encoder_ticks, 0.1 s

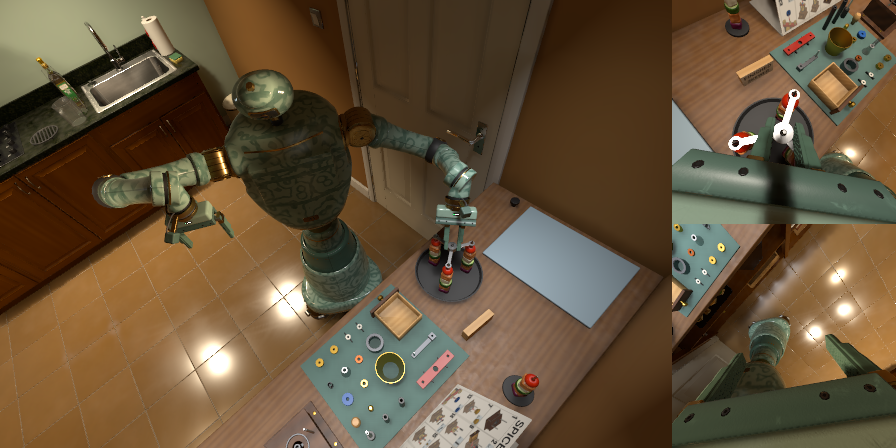R joints 135 53 -96 112 -106 133 -166, 365 -240 1280, 0 0 -100, 0 -100 0, 110. L joints 2 54 22 117 100 -101 22, 439 426 1052, 54 -23 -81, -39 -92 1, 25. Torso joints 385. Base. Camera 948 151 1980, -60 -5 -80, 16 97 -19
3583,2646,959,3318,844,3557,154,110,2069,2661,2301,3382,3191,895,2295,25,385,0,0,2048

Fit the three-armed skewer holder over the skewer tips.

3583,2646,959,3318,844,3557,154,110,2070,2661,2299,3381,3190,895,2294,39,385,0,0,2048
